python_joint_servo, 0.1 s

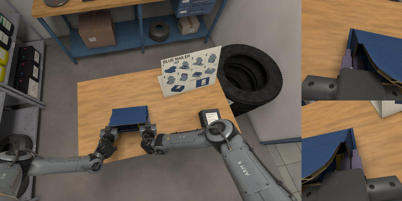R joints 54 1 -135 76 11 -65 118, 418 52 122, 75 16 -64, 20 -98 -1, 6. L joints 20 44 -100 93 58 -48 64, 372 267 124, 75 16 -64, 22 -97 1, 6. Torso joints 750. Base. Camera 216 6 997, 36 4 -93, 11 -99 0
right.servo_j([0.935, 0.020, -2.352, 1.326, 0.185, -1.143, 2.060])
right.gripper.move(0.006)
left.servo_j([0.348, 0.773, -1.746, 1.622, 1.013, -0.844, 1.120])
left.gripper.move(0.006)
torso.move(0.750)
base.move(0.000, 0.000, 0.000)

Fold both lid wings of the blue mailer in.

right.servo_j([0.934, 0.021, -2.349, 1.328, 0.182, -1.143, 2.059])
right.gripper.move(0.024)
left.servo_j([0.347, 0.772, -1.747, 1.621, 1.011, -0.844, 1.121])
left.gripper.move(0.000)
